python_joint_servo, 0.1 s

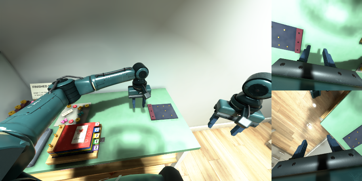R joints 100 55 -102 110 94 -84 64, 434 -240 938, 1 0 -100, 16 99 0, 68. L joints 75 28 -75 86 77 -97 79, 505 123 893, -2 0 -100, -39 92 1, 42. Torso joints 367. Base. Camera 112 25 1308, 76 22 -61, 28 -96 0
right.servo_j([1.754, 0.956, -1.784, 1.921, 1.641, -1.475, 1.115])
right.gripper.move(0.068)
left.servo_j([1.305, 0.487, -1.315, 1.498, 1.343, -1.696, 1.374])
left.gripper.move(0.042)
torso.move(0.367)
base.move(0.000, 0.000, 0.000)

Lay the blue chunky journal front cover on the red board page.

right.servo_j([1.755, 0.956, -1.783, 1.921, 1.642, -1.475, 1.115])
left.servo_j([1.324, 0.330, -1.352, 1.279, 1.319, -1.641, 1.320])
